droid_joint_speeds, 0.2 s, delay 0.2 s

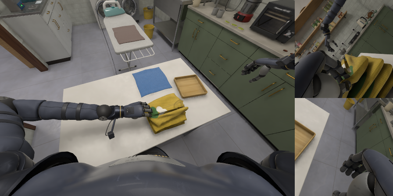R joints 64 88 -63 86 96 -55 -12, 513 -555 202, 0 0 -100, 99 13 0, 41, tips 15 19 125, 21 74 126, 4 75 125, -12 75 122, -27 78 109. L joints 65 54 -110 127 66 8 -28, 333 -5 95, 25 -62 -74, 8 78 -62, 0, tips 17 -43 122, 22 -58 126, 3 -56 125, -13 -51 122, -27 -53 109. Torso joints 695. Base. Head 0 57. Camera 120 0 592, 54 0 -84, 0 -100 0

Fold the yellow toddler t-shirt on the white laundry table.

[0.00, 0.00, 0.00, 0.00, 0.00, 0.00, 0.00, 0.57, 0.000, 0.000, 0.000, 0.000, 0.000, 0.000, 0.000, 0.000, 0.000, 0.000, 0.000, 0.000, 0.000, 0.000, 0.000, 0.03, 0.02, -0.14, -0.04, -0.13, 0.14, 0.06, 1.00, 0.000, 0.000, 0.000, 0.000, 0.000, 0.000, 0.000, 0.000, 0.000, 0.000, 0.000, 0.000, 0.000, 0.000, 0.000, 0.000, 0.000, 0.000, 0.00, 0.00, 0.00]
